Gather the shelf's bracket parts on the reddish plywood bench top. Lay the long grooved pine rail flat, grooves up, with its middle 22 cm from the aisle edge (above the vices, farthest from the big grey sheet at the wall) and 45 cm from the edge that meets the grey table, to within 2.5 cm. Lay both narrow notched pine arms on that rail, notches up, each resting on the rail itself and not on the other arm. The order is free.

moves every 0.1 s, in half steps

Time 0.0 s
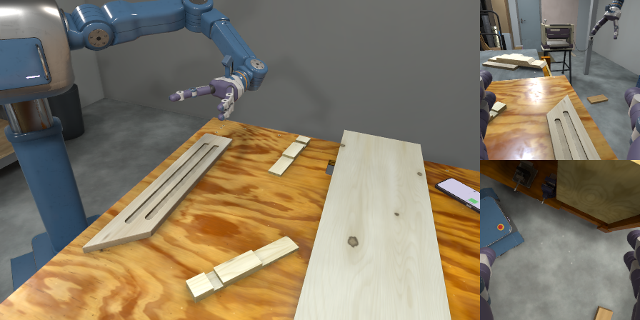C533 R324580325540591497510493401126t500425646i512574647m488574647e246507391 L475573428442506419419503558126t500575645i512426647m488426647e462537540

R489498513 L489490522501502502500t500499500i500501500m500501500
R482496517504500500500 L502496512503498501500t500488500i500512500m500512500
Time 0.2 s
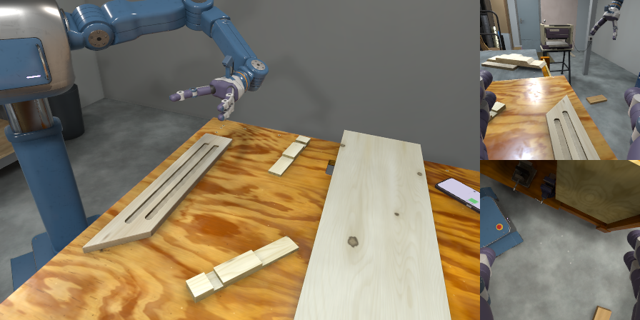C533 R323580326540592498510493401126t500425646i512574647m488574647e246507391 L476573428442506419419502559126t500575646i512426647m488426647e463535538

L501506486505492497500
L509518458510488497500t500489500i500511500m500511500
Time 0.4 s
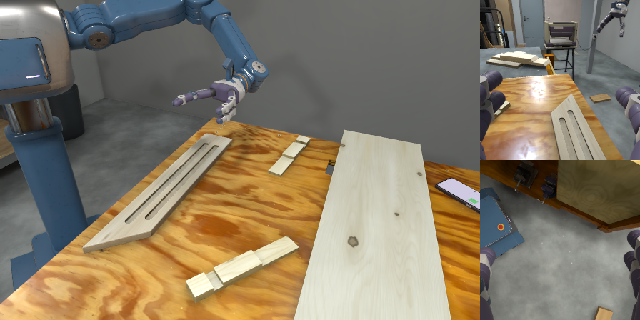C533 R323579326540591499510494401126t500425646i512574647m488574647e246507391 L477574424445508417417502556110t500564646i512437647m488437647e464529533

L517528436511482496500t500493499i500511499m500511499
L521534422511478496500t500494500i500511500m500511500
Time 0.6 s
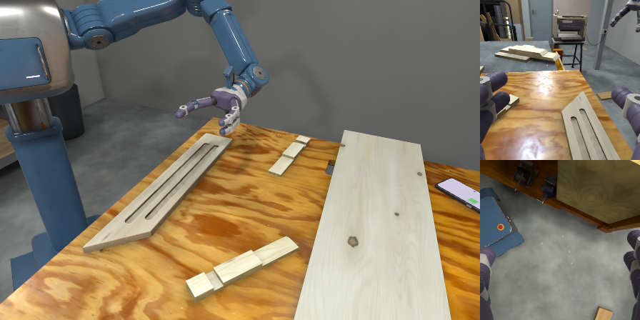C533 R323580326540592499510494401126t500425646i512574647m488574647e246507391 L480579415451513414413501550101t500560646i512443647m488443647e465522521

L523536417513478495500t500494500i500511500m500511500
L523534417515476494500t500494500i500512500m500512500
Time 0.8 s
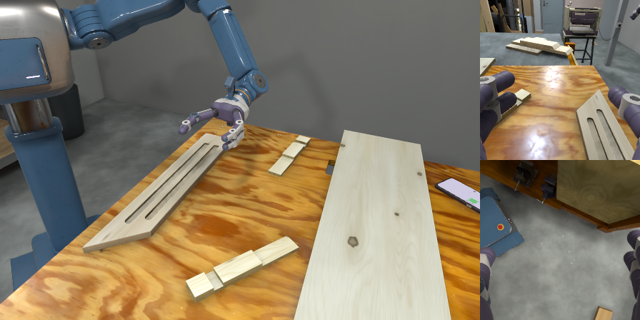C533 R323580326540592499510494401126t500425646i512574647m488574647e246507391 L483583405457518411410501543091t500557646i512449647m488449647e466517509

L522534415516474496500t500493500i500510500m500510500
L523532417514474497500t500492500i500505500m500505500
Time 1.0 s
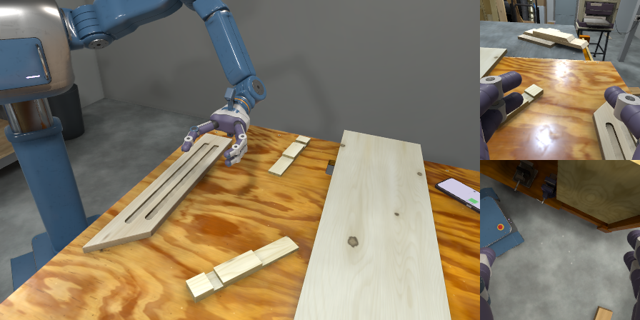C533 R323580326540592499510494401126t500425646i512574647m488574647e246507391 L485586397464522410407500537083t500554646i512455647m488455647e465515497

L525532416514474497500t500491500i500503500m500503500
L525532416517472498500t500497500i500501500m500501500
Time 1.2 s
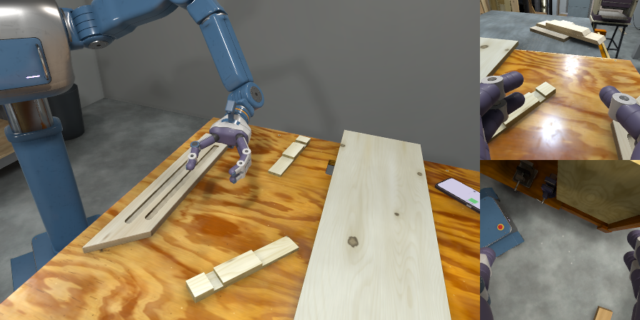C533 R323580326540592499510494401126t500425646i512574647m488574647e246507391 L489592385474529408404499527074t500548646i512456647m488456647e463515486

L525530416518470499500t500496500i500507500m500507500
L525530416518470499500i500501500m500501500
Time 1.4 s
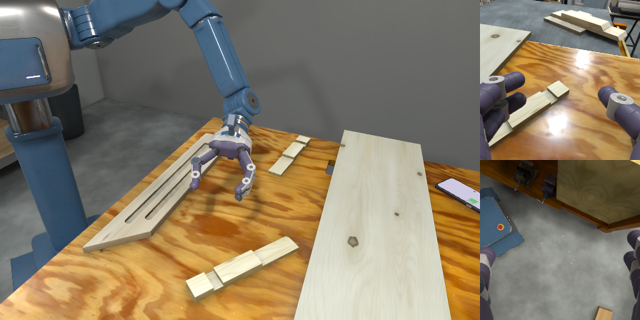C533 R323580326540592499510494401126t500425646i512574647m488574647e246507391 L491595378481534408402497520073t500547646i512458647m488458647e459515476

L525532416518468499500t500496500
L523534417519468501500t500492499i500505499m500505499
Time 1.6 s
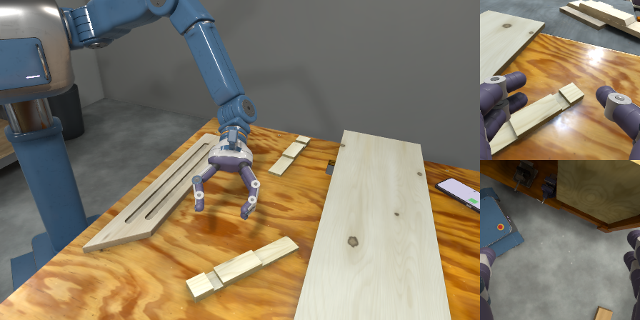C533 R323580326540592499510494401126t500425646i512574647m488574647e246507391 L494601366493542410400496506069t500545646i512459647m488459647e456517467

L519534419518468504500t500498500i500499500m500499500
L516534430517470502500i500498500m500498500
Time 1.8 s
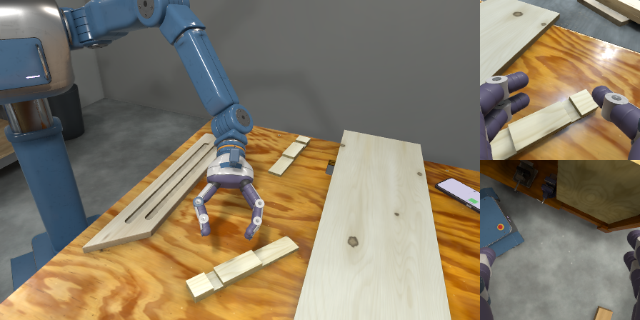C533 R323580326540592499510494401126t500425646i512574647m488574647e246507391 L497606357501549413400494495064t500542645i512461646m488461646e451521458

L514532442515472503500
L509528458511476503500
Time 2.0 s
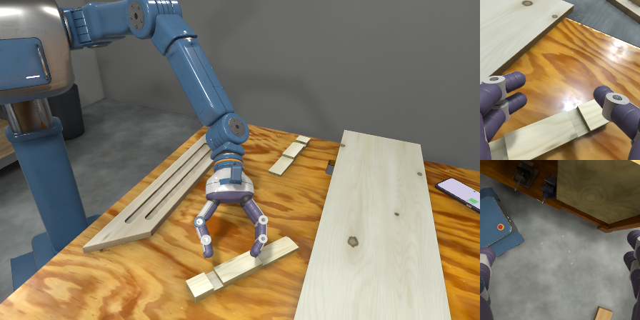C533 R323580326540592499510494401126t500425646i512574647m488574647e246507391 L498610350508554416401493486068t500543646i512458647m488458647e448526451

L504524477508480502500
L498514496505488502500
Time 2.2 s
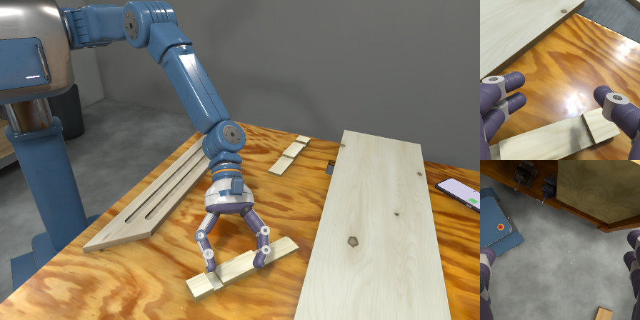C533 R323580326540592499510494401126t500425646i512574647m488574647e246507391 L500613347513557419402493480068t500543646i512458647m488458647e446530448

hold
L492494511
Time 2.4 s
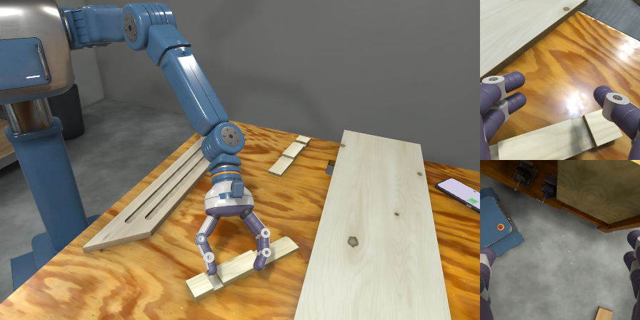C533 R323580326540592499510494401126t500425646i512574647m488574647e246507391 L500613347513557419403493479068t500543646i512458647m488458647e445531447

hold
hold
hold
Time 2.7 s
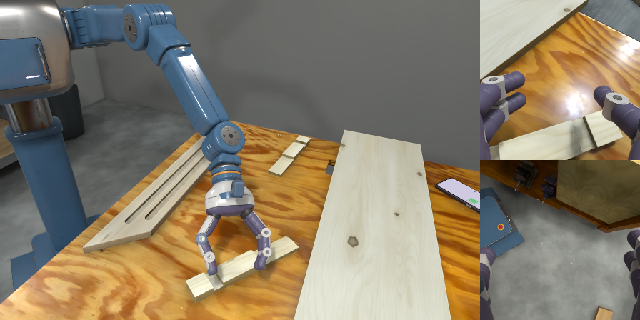C533 R323580326540592499510494401126t500425646i512574647m488574647e246507391 L500613346514557419403493479068t500543646i512458647m488458647e445532447

hold
hold
L489496517
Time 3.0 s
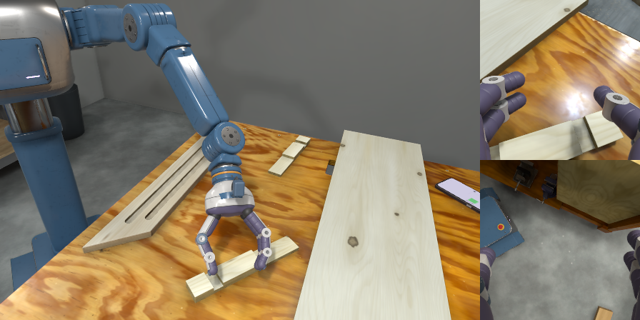C533 R323580326540592499510494401126t500425646i512574647m488574647e246507391 L500613346514557419403493479068t500543646i512458647m488458647e445532447

hold
L487496514
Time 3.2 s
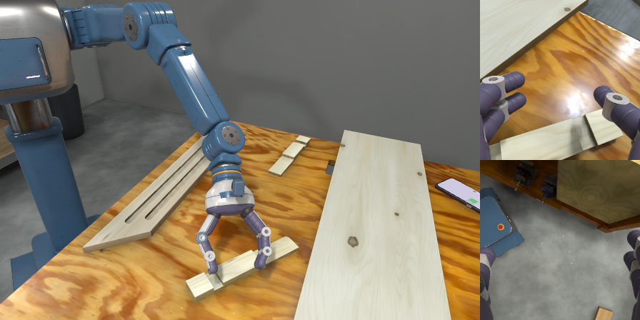C533 R323580326540592499510494401126t500425646i512574647m488574647e246507391 L500613347514557419403493479068t500543646i512458647m488458647e445531448

hold
hold
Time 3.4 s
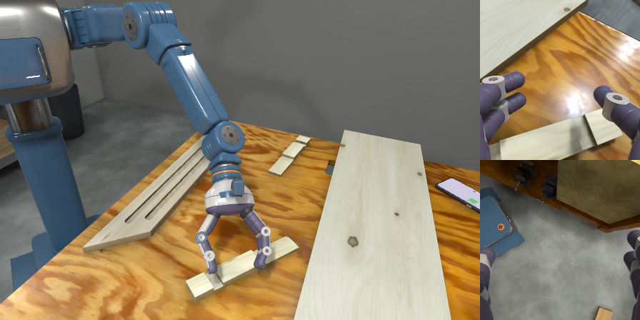C533 R323580326540592499510494401126t500425646i512574647m488574647e246507391 L500613347514557419403493479068t500543646i512458647m488458647e445531448

L482512510497500499500
L477530508495500498500
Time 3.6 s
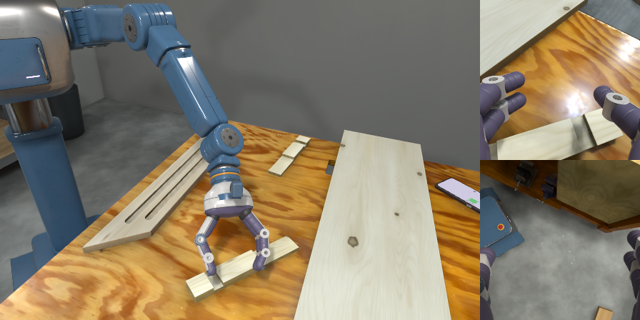C533 R323580326540592499510494401126t500425646i512574647m488574647e246507391 L499615347514557419403493479068t500543646i512458647m488458647e445532447

L479538507
L484536509
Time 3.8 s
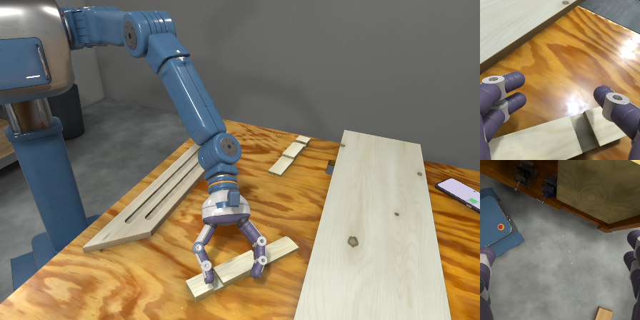C533 R323580326540592499510494401126t500425646i512574647m488574647e246507391 L499619346514556418403493479068t500543646i512458647m488458647e445535446

L486530512
L485518515
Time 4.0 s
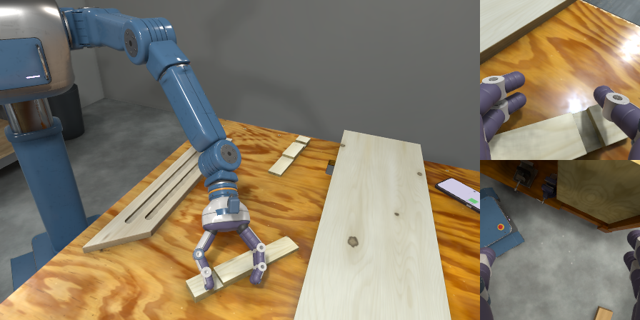C533 R323580326540592499510494401126t500425646i512574647m488574647e246507391 L499623346514556418403493479068t500543646i512458647m488458647e445539446

L481508524500506500500
L477498533504512500500
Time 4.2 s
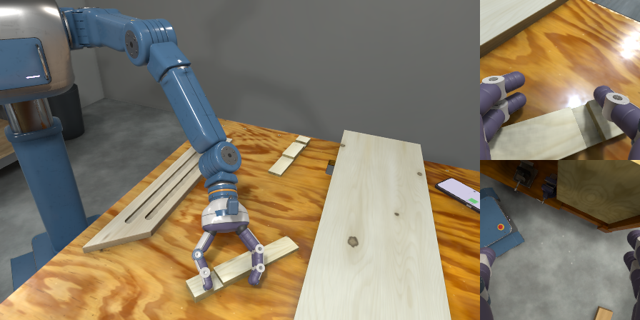C533 R323580326540592499510494401126t500425646i512574647m488574647e246507391 L497624348512556418402493482068t500543646i512458647m488458647e445539446

L475496539508516502500
L476494540510520501500
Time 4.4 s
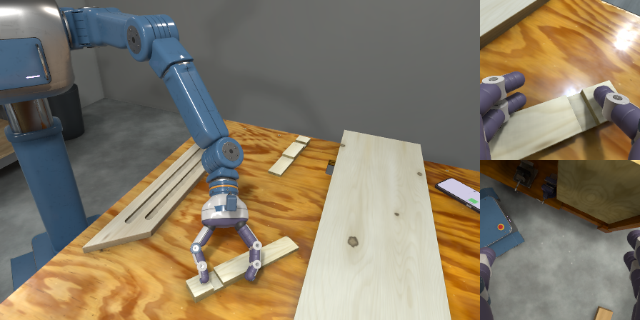C533 R323580326540592499510494401126t500425646i512574647m488574647e246507391 L496624350508558419401493486068t500543646i512458647m488458647e446537447

L476496547513528502500
L473496551514532501500
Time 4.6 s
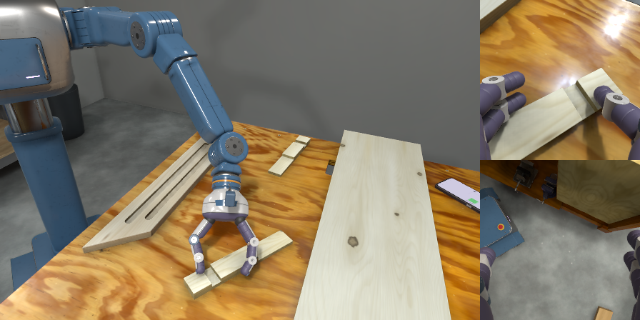C533 R323580326540592499510494401126t500425646i512574647m488574647e246507391 L494624355497563422400493498068t500543646i512458647m488458647e448536449

L474498553517534502500
L472502552519534501500
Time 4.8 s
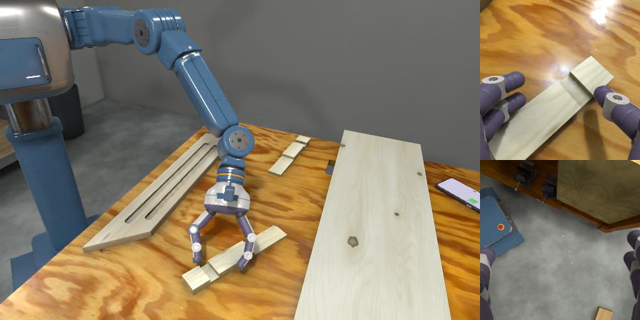C533 R323580326540592499510494401126t500425646i512574647m488574647e246507391 L492623359487568427401493511069t500543646i512458647m488457647e450535451

R486498512 L469508556522534502500
L464512556522534502500
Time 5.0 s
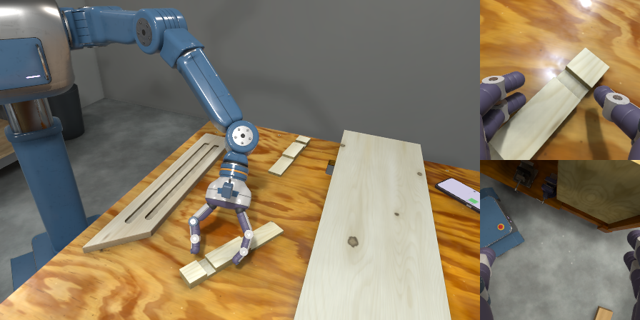C533 R323580326540592499510494401126t500425646i512574647m488574647e246507391 L490623363479572434403492523069t500543646i512458647m488457647e450534452

L464516559521536500500
L463518557519534497500
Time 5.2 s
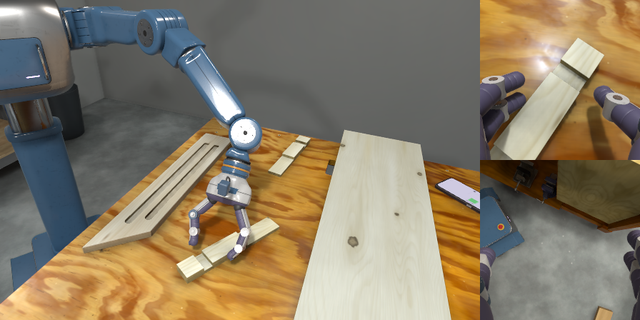C533 R323580326540592499510494401126t500425646i512574647m488574647e246507391 L488624368473577442406493535069t500543646i512458647m488457647e451535453

L461518558519534494500
L462518555517534493500
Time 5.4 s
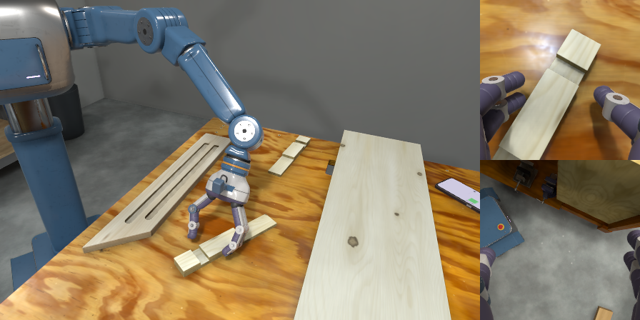C533 R323579326540592499510494401126t500425646i512574647m488574647e246507391 L486624372470581450411495546069t500543646i512458647m488457647e451534453

L464518554516534491500
L465518553515534490500
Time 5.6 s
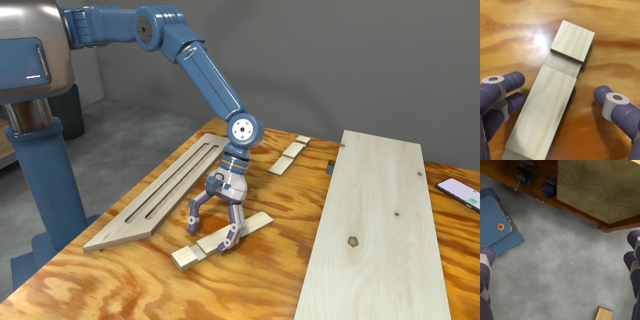C533 R323580326540592499510494401126t500425646i512574647m488574647e246507391 L485625375468585457418498557069t500543646i512458647m488457647e451533453

L469518551515534490500
L471516550514534488500
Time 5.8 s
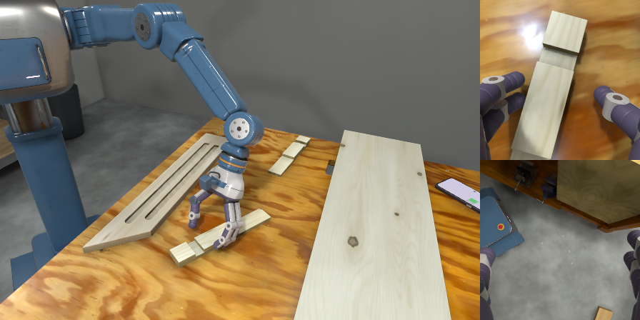C533 R323580326540592499510494401126t500425646i512574647m488574647e246507391 L484626379468588465426500567069t500543646i512458647m488457647e450532452

L473514547513532486500
L476514543511532487500
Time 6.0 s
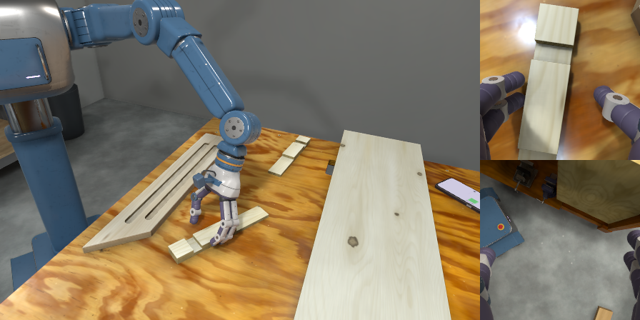C533 R323580326540592499510494401126t500425646i512574647m488574647e246507391 L483626382471591471434503575069t500543646i512458647m488457647e449529452

L480512538509530488500
L483510532507522492500
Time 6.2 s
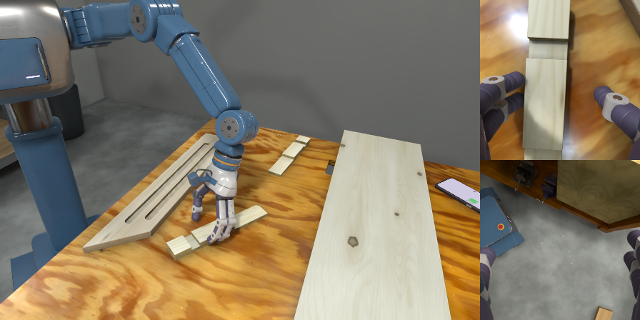C533 R323580326540592499510494401126t500425646i512574647m488574647e246507391 L483627384473593476443504582069t500543646i512458647m488457647e448528452

L484510525504512495500
L486512519
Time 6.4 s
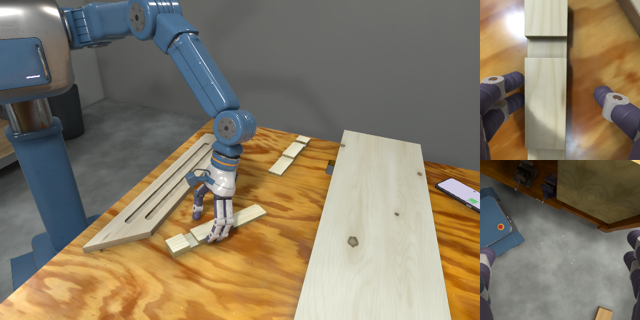C533 R323580326540592499510494401126t500425646i512574647m488574647e246507391 L483627385474594478446505584069t500543646i512457647m488457647e448527451

hold
L487508514t500501500
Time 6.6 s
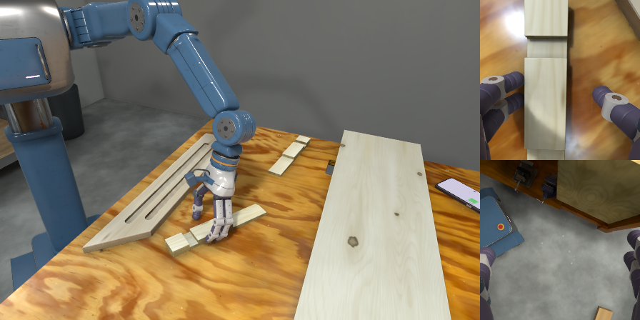C533 R323579326540592499510494401126t500425646i512574647m488574647e246507391 L482627385473594478446504584067t500542646i512457647m488457647e448527451

hold
Lt500503500
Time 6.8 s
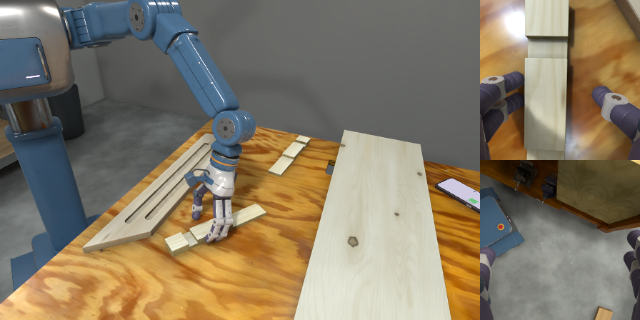C533 R323579326540592499510494401126t500425646i512574647m488574647e246507391 L482627386473594478446504584067t500541645i512457647m488457646e448527451

Lt500495500i500506500m500506500
Lt500488500i500512500m500512500
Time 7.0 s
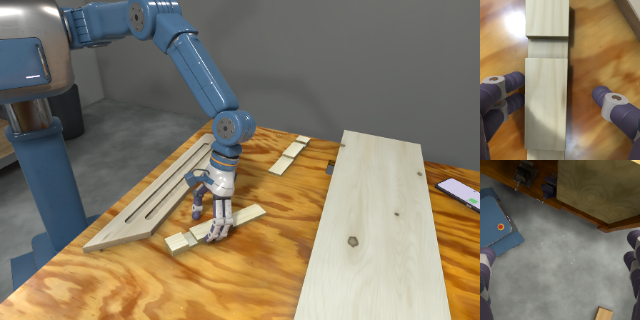C533 R323579326540592499510494401126t500425646i512574647m488574647e246507391 L482627386473594478446504584065t500541645i512460647m488458646e448527451

L491504512i500512500
Lt500488500i500512500m500512500
